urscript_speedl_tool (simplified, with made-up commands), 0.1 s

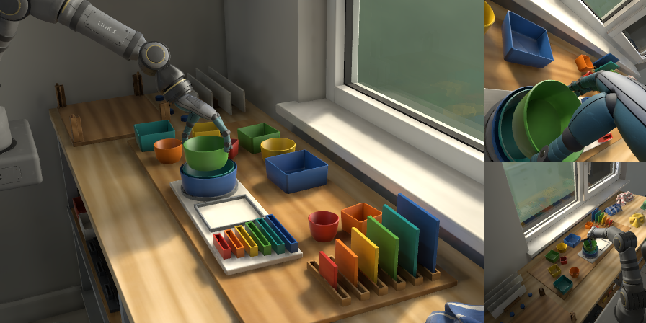R -100 519 1311, 0 100 -5, 92 -2 -40, 81, tips 13 -15 101, 17 93 103, 4 92 105. Base. Camera 651, -2 39 92, 100 4 0

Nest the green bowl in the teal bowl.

speedl(in_tool([-0.007, -0.002, 0.062, 0.00, 0.00, 0.00]), a=5)
rq_move(5)
set_thumb([0.000, 0.000, 0.000])
set_index([0.000, 0.000, 0.000])
set_middle([0.000, 0.000, 0.000])
set_base([0.000, 0.000, 0.00])
